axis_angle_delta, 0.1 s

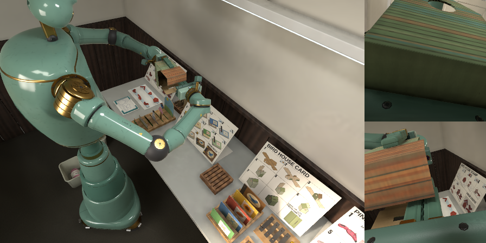R 481 -114 1363, -2 100 0, 100 2 0, 1. L 451 -85 1371, 3 -100 0, 1 0 -100, 95. Base. Camera 59 -878 1981, 36 59 -72, 89 -46 6

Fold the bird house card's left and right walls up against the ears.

right position: 0.0 0.1 0.0; rotation: 0.33 -0.02 0.95 0.1; gripper: 0.0
left position: -0.1 -0.1 0.0; rotation: 0.00 0.04 -1.00 0.6; gripper: 9.1
base: 0.0 0.0 0.0
